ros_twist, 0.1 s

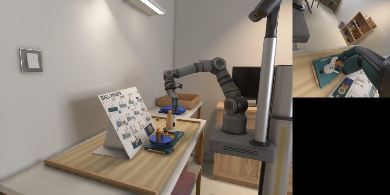R 378 185 158, 0 0 -100, -51 86 0, 9, tips 13 28 104, 21 50 105, 5 49 105. Base. Camera 68 1223 391, 42 -90 -15, -91 -42 1

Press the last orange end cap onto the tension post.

twist: {linear: {x: -0.005, y: -0.002, z: -0.003}, angular: {x: 0.00, y: 0.00, z: 0.00}}
gripper: {position: 0.000}
thumb: {thumb_x: 0.000, thumb_y: 0.000, thumb_z: 0.000}
index: {index_x: 0.000, index_y: 0.000, index_z: 0.000}
middle: {middle_x: 0.000, middle_y: 0.000, middle_z: 0.000}
cmd_vel: {linear: {x: 0.000, y: 0.000}, angular: {z: 0.00}}
